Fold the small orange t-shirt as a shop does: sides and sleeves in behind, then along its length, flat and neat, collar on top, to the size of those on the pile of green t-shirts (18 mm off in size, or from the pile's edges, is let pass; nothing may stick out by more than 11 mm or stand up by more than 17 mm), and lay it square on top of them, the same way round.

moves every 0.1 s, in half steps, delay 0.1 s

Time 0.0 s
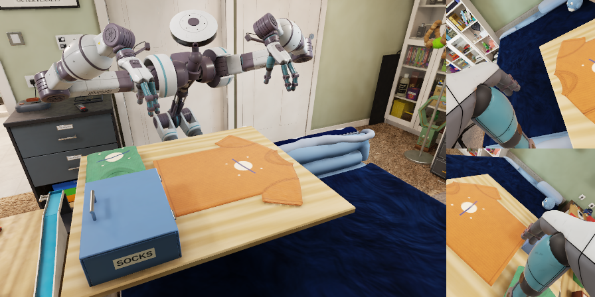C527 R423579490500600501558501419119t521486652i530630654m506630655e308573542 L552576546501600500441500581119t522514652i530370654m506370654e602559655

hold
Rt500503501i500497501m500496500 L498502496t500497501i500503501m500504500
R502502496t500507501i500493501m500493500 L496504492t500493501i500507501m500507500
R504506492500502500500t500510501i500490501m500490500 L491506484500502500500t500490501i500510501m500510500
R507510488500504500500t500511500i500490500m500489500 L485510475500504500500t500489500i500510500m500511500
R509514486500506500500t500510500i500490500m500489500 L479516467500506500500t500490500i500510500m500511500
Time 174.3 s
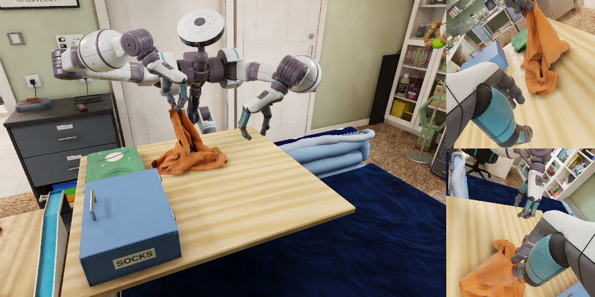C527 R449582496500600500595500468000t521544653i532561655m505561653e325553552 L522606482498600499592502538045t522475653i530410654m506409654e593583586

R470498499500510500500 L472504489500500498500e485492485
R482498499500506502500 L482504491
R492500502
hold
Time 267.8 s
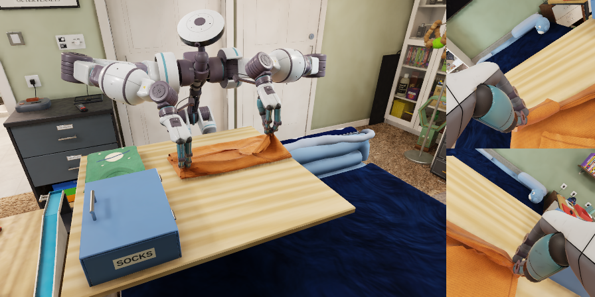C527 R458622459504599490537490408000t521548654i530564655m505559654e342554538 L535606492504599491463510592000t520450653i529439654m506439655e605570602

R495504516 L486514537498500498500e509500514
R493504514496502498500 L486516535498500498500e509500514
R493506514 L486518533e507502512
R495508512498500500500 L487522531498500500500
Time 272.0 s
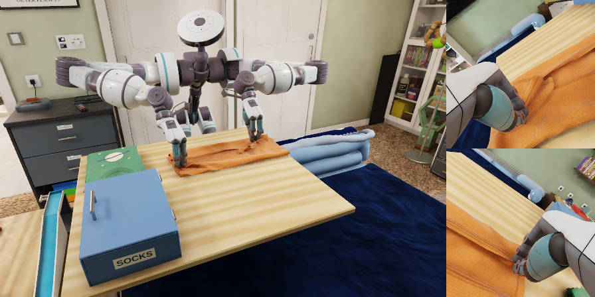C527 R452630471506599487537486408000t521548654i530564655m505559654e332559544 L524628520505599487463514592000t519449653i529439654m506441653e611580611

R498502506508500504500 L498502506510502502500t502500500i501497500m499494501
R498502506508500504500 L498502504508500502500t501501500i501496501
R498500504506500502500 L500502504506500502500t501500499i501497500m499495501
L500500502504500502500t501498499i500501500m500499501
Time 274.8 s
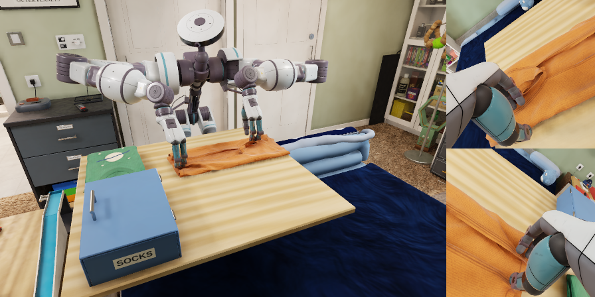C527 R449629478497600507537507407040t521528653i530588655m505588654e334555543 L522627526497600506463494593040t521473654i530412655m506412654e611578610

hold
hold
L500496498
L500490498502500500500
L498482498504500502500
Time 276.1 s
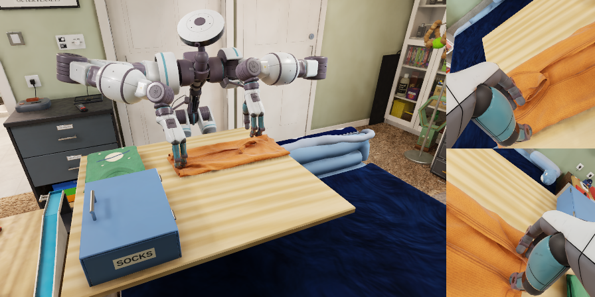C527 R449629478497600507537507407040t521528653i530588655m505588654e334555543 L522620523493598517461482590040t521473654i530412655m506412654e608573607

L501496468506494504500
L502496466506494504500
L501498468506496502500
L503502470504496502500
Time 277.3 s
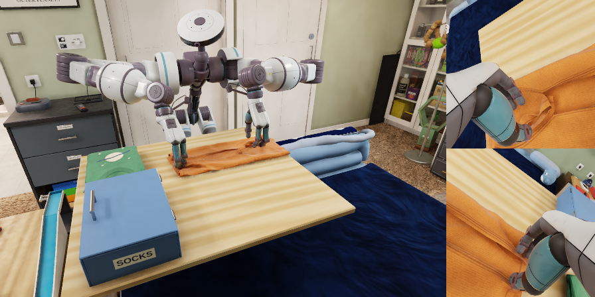C527 R449629478497600507537507407040t521528653i530588655m505588654e334555543 L523624506487596524452472583040t521473654i530412655m506412654e600575595

L481510521
L481506525
L479504527
L479502529e502494502
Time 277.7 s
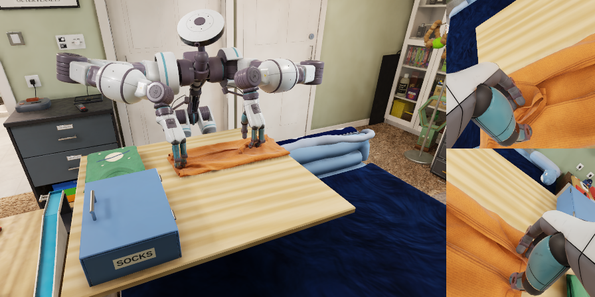C527 R449629478497600507537507407040t521528653i530588655m505588654e334555543 L519626511487596524452473584040t521473654i530412655m506412654e600576595

L479500529
L479498529
L479498529
L479500529
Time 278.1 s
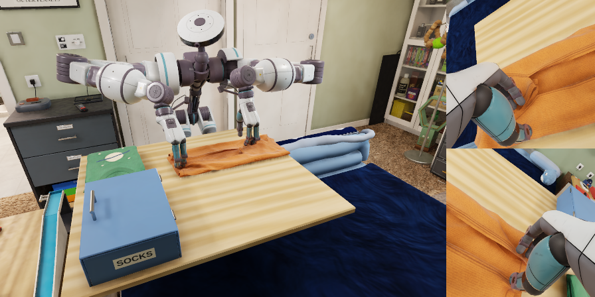C527 R449629478497600507537507407040t521528653i530588655m505588654e334555543 L514626517487596524452473584040t521473654i530412655m506412654e601576596

L481502527
L481500525
L483500525500500500500
L483496523498502498500e502488502
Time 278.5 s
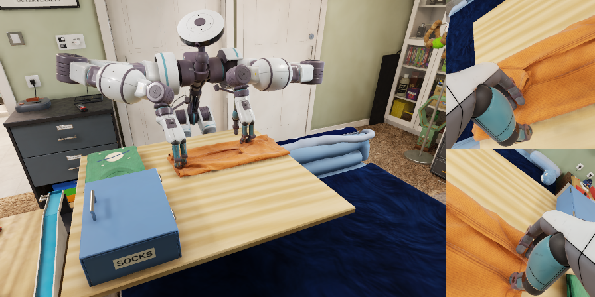C527 R449629478497600507537507407040t521528653i530588655m505588654e334555543 L510626523487596524452473584040t521473654i530412655m506412654e601576596

L485490519494502498500
L487484515494504498500
L489484514494504498500
L494486510496502498500
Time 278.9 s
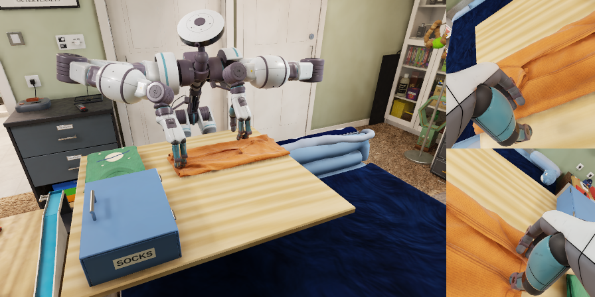C527 R449629478497600507537507407040t521528653i530588655m505588654e334555543 L507624527489597520454477586040t521473654i530412655m506412654e601574596

L496490504498502498500
L498496502
hold
hold
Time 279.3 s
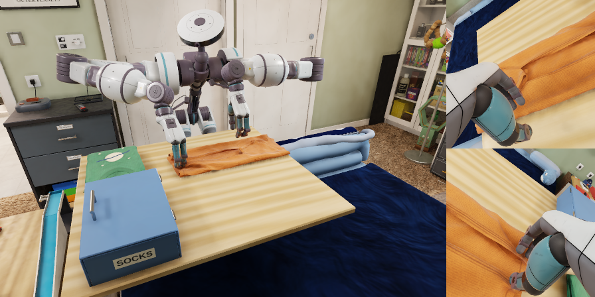C527 R449629478497600507537507407040t521528653i530588655m505588654e334555543 L506622527490598519454479587040t521473654i530412655m506412654e601573596

hold
R500496500t500498500i500502499m500502500 L500496494498502500500t500501500i500499500m500499500
R500492500500502500500t500497500m500503500 L501492486496506500500t500503500i500497500m500497500
R498486500500506500500i500502500 L499486476494512498500
R498480502498508498500 L500482466492518498500
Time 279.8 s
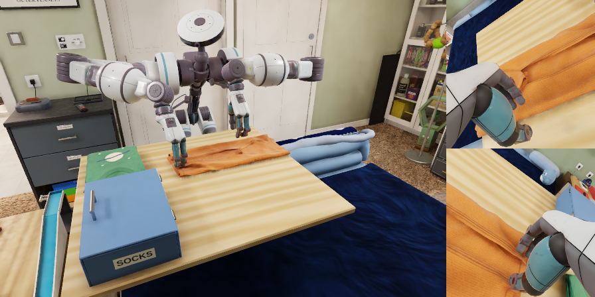C527 R449628478497600507536507407044t521526653i530590654m505591654e334555543 L506621526491598517457481588044t521474654i530410655m506410654e601573596

R496476504498508498500 L498478458488524497500
R494476504498508498500 L496476454486528497500
R494478504498510498500 L494478450486528497500e500494500
R494480506498514498500 L492484448488530499500
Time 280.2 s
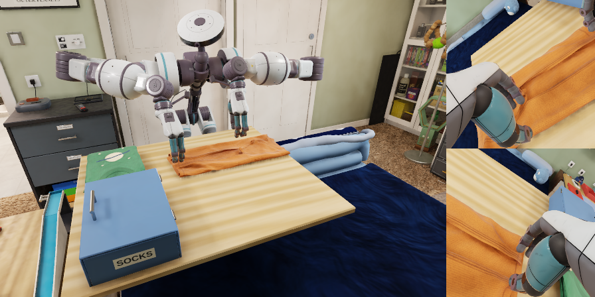C527 R448623478499600505530505405046t521525653i530591655m505591654e333553545 L506617516496599511473489596046t521475654i530409655m506409654e600572595

R492484508498520498500 L491488444490530502500
R490488510498528498500 L489492441492530502500
R487490513498532498500 L487492437494530502500
R485490515498532498500e502496500 L485494435496530504500e485508481
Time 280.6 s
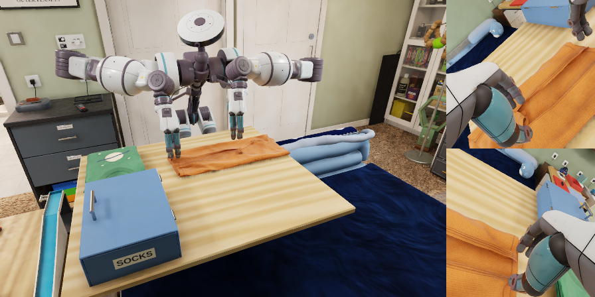C527 R446620480502600504514503401046t521525653i530591655m505591654e332552546 L504614504498600505495494600046t521476654i530409655m506409654e599573593

R485490517498532498500 L481496437496530504500
R483492519498532500500 L479496439494530502500
R485494519498532500500 L477498443494530502500
R487496517498532500500 L474496447494530504500
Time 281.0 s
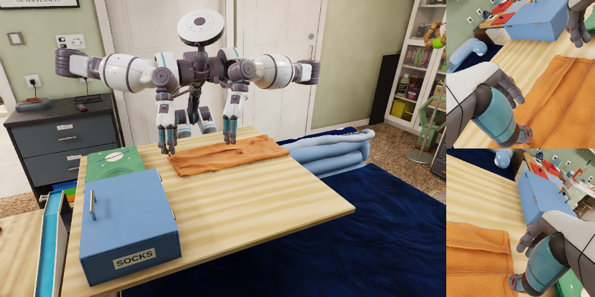C527 R443618484504600501490501400046t521525653i530591655m505591654e333550546 L500613491498600503518497598046t521476654i530409655m506409654e594575588

R491498518498532500500 L472498453496530504500
R493498516498530500500 L470502459496530502500
R495500514500526500500 L468502463498530502500e471510473
R495502512500524500500 L466502464500532502500e467508470
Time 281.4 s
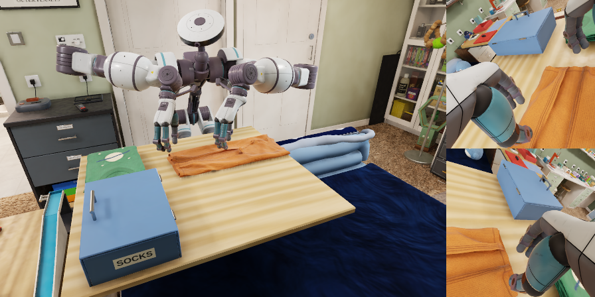C527 R441618487505600498468500405046t521525653i530591655m505591654e335547545 L494613481498600502539499592046t521476654i530409655m506409654e588578582

R495502512500522500500 L464502464500532502500e463512468
R497502514500522500500 L463506466500530502500e461518466
R497502512500522500500 L465508468500530502500e459518466
R497502512500524500500 L463508468500532502500e453520466
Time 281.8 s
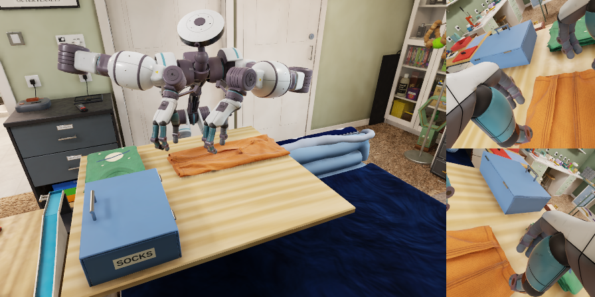C527 R440618490505600497453500412046t521525653i530591655m505591654e338546543 L486614474497600503560499580046t521476654i530409655m506409654e580580575

R498500510500524502500 L461504470500532502500e449518466
R500502510498522502500 L461508472500530502500e447516466
R500506508498522500500 L461512476502530502500e447514468
R500504506500522500500 L461508476500530502500e445510468
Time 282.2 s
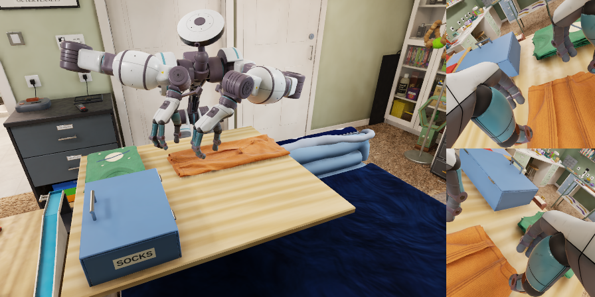C527 R440618492504600495438498421046t521525653i530591655m505591654e343544541 L478615468497600505576500564046t521476654i530409655m506409654e570584568

R500504506500518500500 L457512480500528502500e445512470
R502504504500514502500 L457512484500524502500
R502508504500512502500 L454512488500522500500
R504510504500510502500 L452514490498520500500
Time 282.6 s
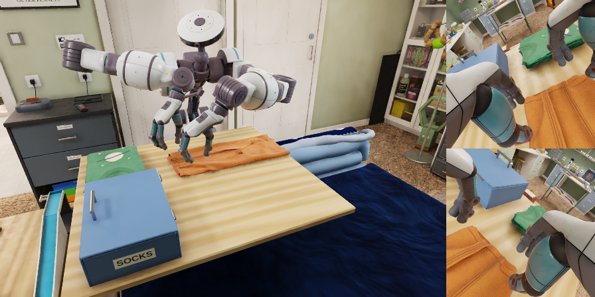C527 R440619493503600494429498430046t521525653i530591655m505591654e347543539 L469618464496600506588500548046t521476654i530409655m506409654e558587561

R504512504500508500500 L452518492498520502500
R504512504500506500500 L454518496500518502500
R504512502500506502500 L460518496500518500500
R504512502498508502500 L468518497498516500500
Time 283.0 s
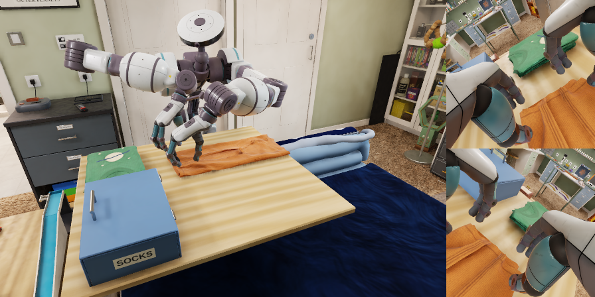C527 R440622494502600493425497434046t521525653i530591655m505591654e350543537 L459621462496600506594501535046t521476654i530409655m506409654e547589557

R504514502 L478518499498512502500
R502514502500504500500e504512492 L486516499500508504500
R502510500 L490510500500506502500
R500508500 L494506500
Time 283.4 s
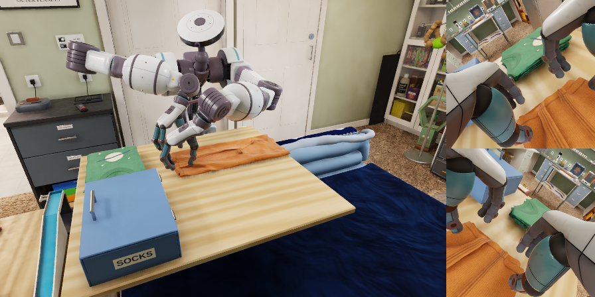C527 R441624494501600493422496437046t521525653i530591655m505591654e352543535 L455624462495600506596503527046t521476654i530409655m506409654e541592555

L498504500
hold
hold
hold
R498502498 L500504500500500502500
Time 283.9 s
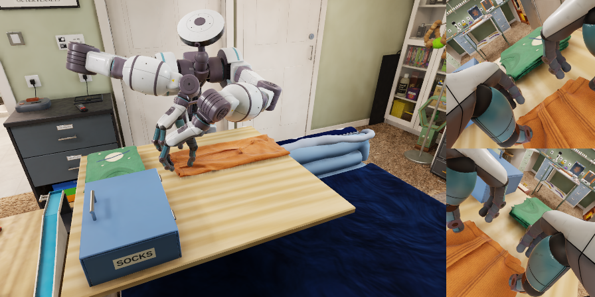C527 R441625494501600493422496437046t521525653i530591655m505591654e352544535 L454625462496600506597503526046t521476654i530409655m506409654e540592555

R498506498 L498506502
R498510498 L498510502
R498512498 L498510500e500498498
R498514496 L498512500
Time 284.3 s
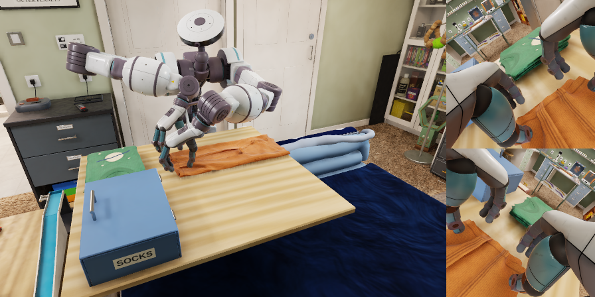C527 R441627494501600493422497437046t521525653i530591655m505591654e352545535 L454627462495600506597504526046t521476654i530409655m506409654e541593555

R496514496 L498512500
R498514498 L496514502
R498514498 L496512500
R498510498 L498510500
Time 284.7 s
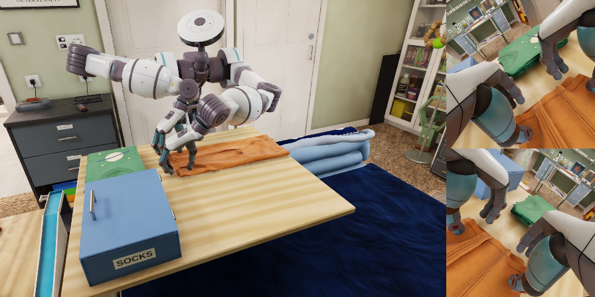C527 R440630493501600493422496437046t521525653i530591655m505591654e352546534 L453629462495600506597504526046t521476654i530409655m506409654e541594555

R498508498 L500506500
hold
L500500500
hold
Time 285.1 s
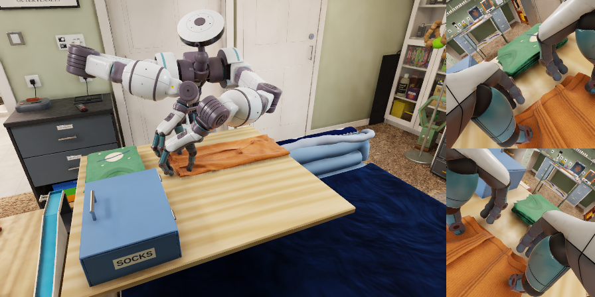C527 R440631493501600493422497437046t521525653i530591655m505591654e352547534 L453630462495600506597504526046t521476654i530409655m506409654e541595555

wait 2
R500502500 L500504500
R500504500 L500506500
R500506500 L500508500
R500508498 L498508500
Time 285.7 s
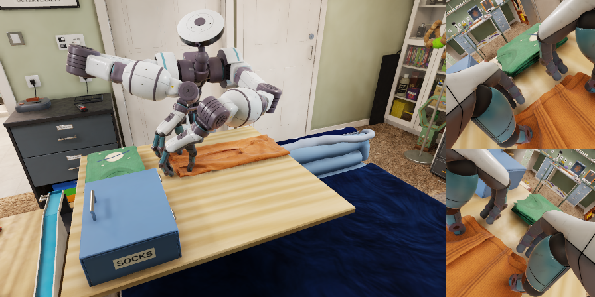C527 R440631493501600493422497437046t521525653i530591655m505591654e352547534 L453631462495600506597504526046t521476654i530409655m506409654e541595555

R500508498
R498508498 L500508500
hold
R500506500500502500500 L500508500500502502500t501499500
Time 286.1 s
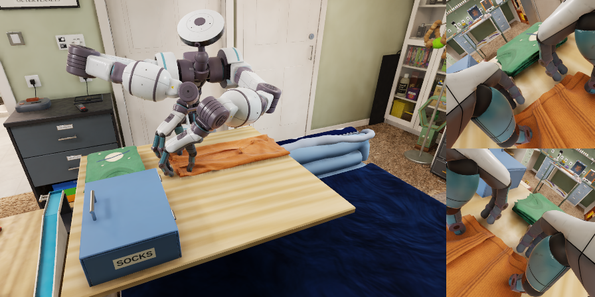C527 R440632493502600493422497437046t521525653i530591655m505591654e352547534 L453631462495600506597503526046t521476653i530409655m506409654e541595555

hold
R500506498t500499501
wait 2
Rt500501500i500498500m500499500 Lt501498500i500503500m500502500
Rt500505500i500495500m500496501 Lt501494500i500506500m500505500
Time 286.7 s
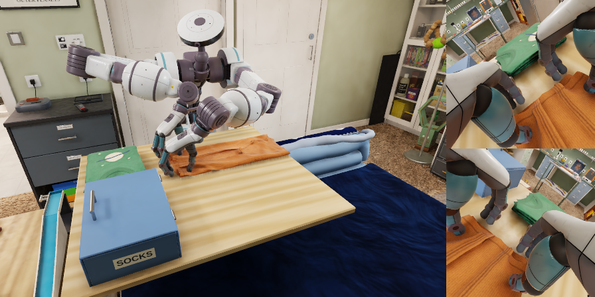C527 R440632493502600493422497438045t521526654i530591655m505591654e352547534 L453631463495600506597503525046t521475653i530409655m506409654e541596555

Ri500495500 Li500506500
Rt500505500i500495500m500495500 Li500506500m500505500
Rt500506500i500495500m500494500 L498508498t500495500i500506500m500505500
Ri500495500m500494500 Lt500495500i500506500m500505500
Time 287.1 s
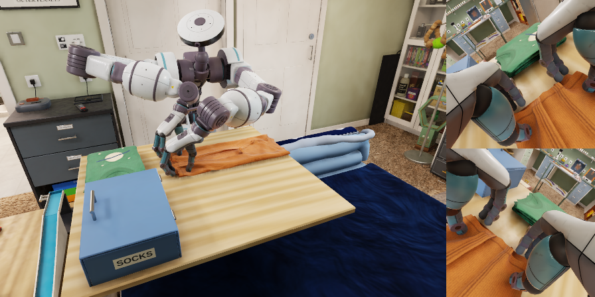C527 R440632493502600493422497438037t521528654i530585655m505587655e352547534 L453631463495600506597503525036t521472653i530416655m506414654e541596555

R498508498t500506500i500495500m500495500 Lt500495500i500506500m500505500
Rt500506500i500495500m500494500 Lt500494500i500506500m500505500
Rt500506500i500495500m500494500 Lt500494500i500506500m499505500
Rt500507500i500495500m500494500 Lt500494500i500506500m499505500
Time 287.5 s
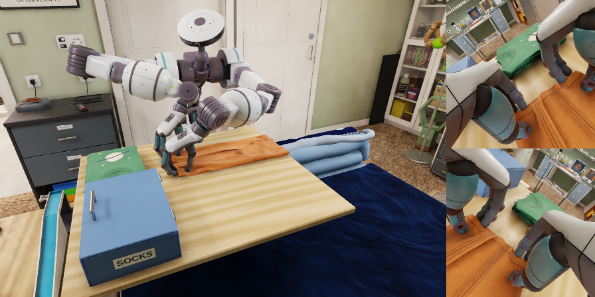C527 R440632493502600493422497438026t521533654i530579655m505580655e352547534 L453631463495600506597503525026t521468654i530423655m506421654e540596555

Rt500507499i500494500m500494500 Lt500493500i500507500m500505500
Rt500508499i500494500m500494500 Lt500493499i500507499m500505500
Rt500508500i500494500m500494500 Lt500492499i500507499m500505500
Rt500506500i500494500m500494500 Lt500493500i500506500m500505500
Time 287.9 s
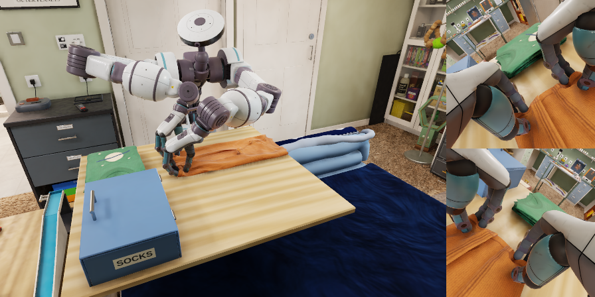C527 R440632493502600493422497438013t521539654i530572655m505572655e352547534 L453631463495600506597504525013t522462654i530431655m506427655e541596555

Ri500494499m500494499 Lt500494500i500505500m500505500
Rt500500499i500493499m500493499 L498510498t500493500i500506499m500506500
Ri500494499m500494499 L498510498t500498499m500506500
Ri500495500m500495500 Lm500506500
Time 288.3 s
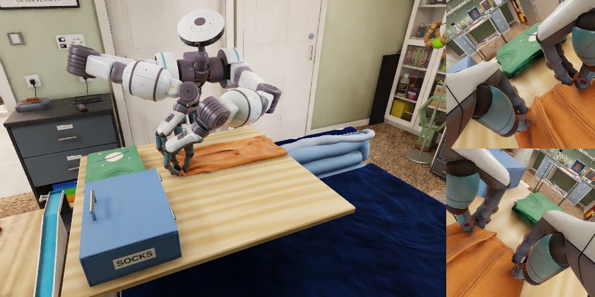C527 R440632493502600493422497438002t521543654i530566655m505565655e352547534 L453631463495600506597504525003t522458654i530436655m506433655e541596555

Rt500508498i500497499m501499499 Lt500490497i500506498m500502498
Rt501519495i499491496m501496497 Lt501478494i499512496m501504497
Rt503529490i499485493m501493496 L500508498t502469489i499518492m501507495
Rt503530489i499482492m501492496 Lt503467488i499520491m501508496
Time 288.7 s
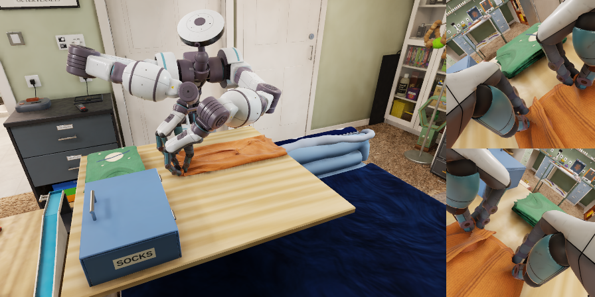C527 R440632493502600493422497438000t522544653i530564655m506563654e352547534 L453631463495600506597504525000t522457654i530438655m506436654e540596555

R498508498
Rt503528489m500493497 L500508500t505467487
Rm500493496 L500510500
Rt503528489
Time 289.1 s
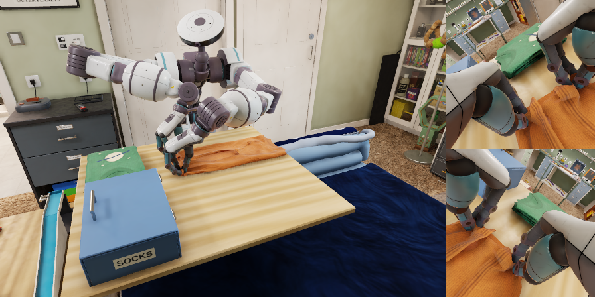C527 R440632493502600493422497438000t522547653i536562654m506560653e352547534 L453631463495600506597504525000t521455654i527436655m506437654e541596555

Li501522490
R498508498
hold
Li498521491
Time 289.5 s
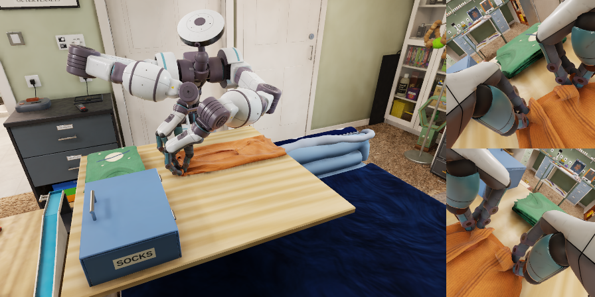C527 R440632493502600493422497438000t522548653i536562654m506560653e352547534 L453632463495600506597504525000t521455654i531438655m506437654e541596555

Li497520491
hold
hold
Lm500507496
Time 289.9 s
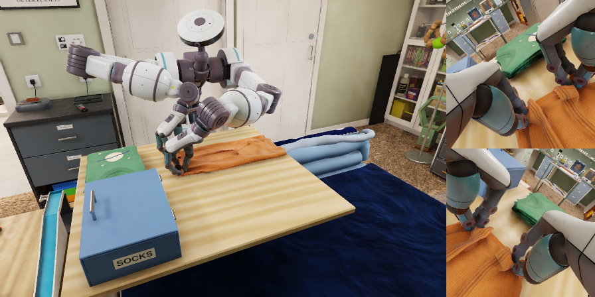C527 R440632493502600493422497438000t522548653i536562654m506560653e352547534 L453632463495600506597504525000t520455654i530438655m506438654e541596555

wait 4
L498510498
hold
hold
hold
L500510498
hold
hold
R498506498 L500506496
R500500500 L502502496
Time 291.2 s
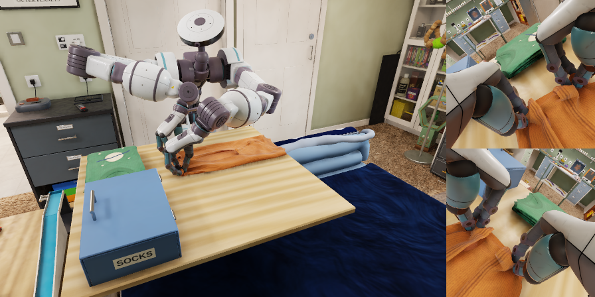C527 R440632493502600493422497438000t522548653i536562654m506560653e352547534 L453632463495600506597504525000t520455654i530438655m505438653e541596555

R500492502 L502492498500498500500
R502482504498498500500 L506482498
R506472506 L508472500
R510466506 L510468502
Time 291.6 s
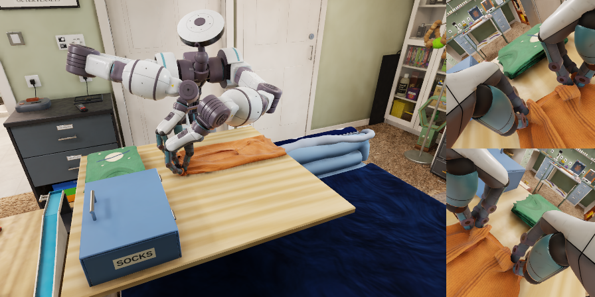C527 R440630493502600492422497437000t522548653i536562654m506561653e352546534 L454629462495600506597504526000t520455654i530438655m505438653e541595555

R512464505 L512466505
R514464505 L514466505
R516466505 L514466507
R516466507e512488499 L514466507e512476501
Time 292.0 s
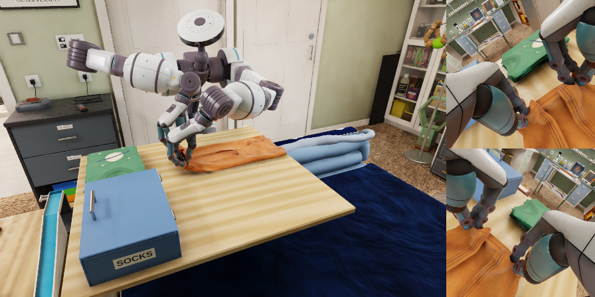C527 R443622495502600492422497437000t522548653i536562654m506561653e353542535 L456622463494600506596504526000t520455654i530438655m505438653e543592556

R516466507 L516466507
R518468507 L518466507502500500500
R520468507 L520470507
R522470509 L522470507
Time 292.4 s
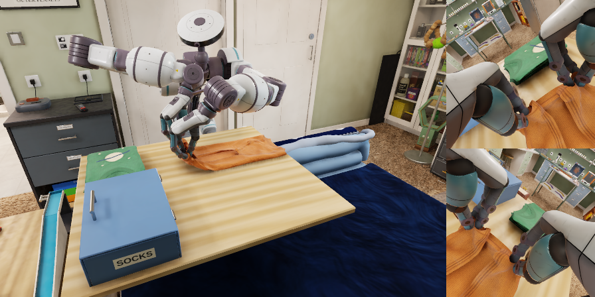C527 R446615496502600492422496437000t522548653i536562654m506561653e356539535 L460615465494600506597504526000t520455654i530438655m505438653e546588556

R522472509 L522470509
R524472509 L522470509
R524472509 L524472509
R526474511e524490495 L526474511
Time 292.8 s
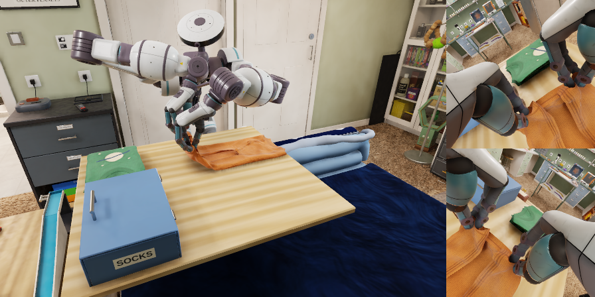C527 R451609498502600492422496437000t522548653i536562654m506561653e360535535 L464608466494600506596504526000t520455654i530438655m505438653e549585557

R526478511 L528478511
R526480509 L528480509
R526482509 L524482509e522488511
R524484509 L520484509
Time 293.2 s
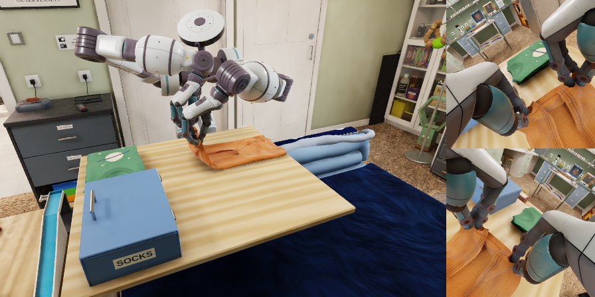C527 R457604500502600492422496437000t522548653i536562654m506561653e365532535 L470603469494600506596504526000t520455654i530438655m505438653e553584559

R516490507 L516490507
R510494504 L512496505
hold
hold
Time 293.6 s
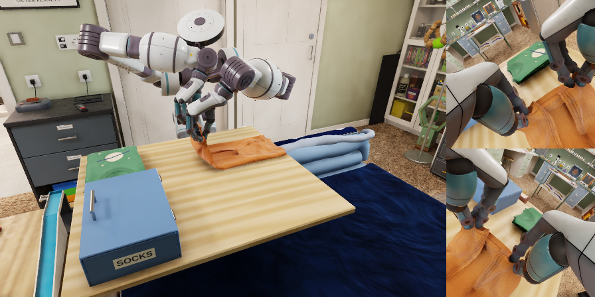C527 R460602501502600492422496437000t522548653i536562654m506561653e368530534 L473602470494600506596504526000t520455654i530438655m505438653e557582561

hold
L500498500
hold
hold
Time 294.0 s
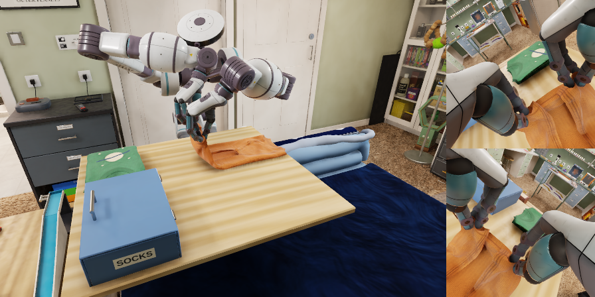C527 R460602501502600492422496437000t522548653i536562654m506561653e368529534 L473601470494600506597504526000t520455654i530438655m505438653e557582561

hold
B500501500
B500505500
B500510500
B499515500
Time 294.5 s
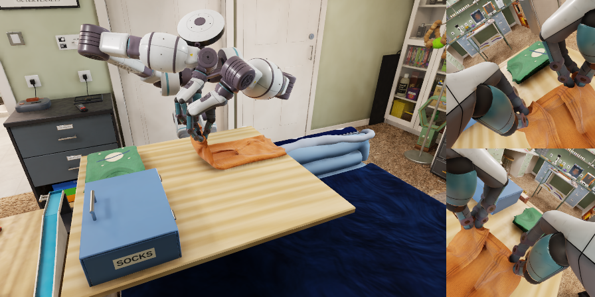C527 R460602502502600492422497437000t522548653i536562654m506561653e369530534 L474601470495600507597503526000t520455654i530438655m505438653e557582561

R504500502500500502500 B499520500
B499524500
B499528499
B499531499
